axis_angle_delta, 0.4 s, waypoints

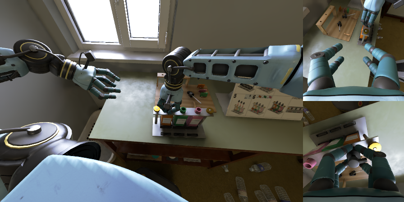R 398 86 157, 0 -1 -100, -13 99 -1, 3, tips 19 -9 130, 19 11 130, -19 11 130, -19 -11 130. L 329 301 251, 48 -60 -64, -78 -63 0, 50, tips 19 33 131, 19 -33 131, -19 -33 131, -19 33 131. Base. Camera 121 36 533, 57 28 -77, 44 -90 0

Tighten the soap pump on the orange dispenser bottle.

right position: 0.1 0.0 2.0; rotation: 0.00 -0.01 1.00 12.5; gripper: 2.7; thumb: -0.1 -1.4 0.1; index: 0.0 1.2 0.1; middle: 0.0 1.2 0.1; ring: 0.0 -1.1 0.1
left position: 0.0 0.0 0.0; thumb: 0.0 0.0 0.0; index: 0.0 0.0 0.0; middle: 0.0 -0.1 0.0; ring: 0.0 0.0 0.0
base: 0.0 0.0 0.1
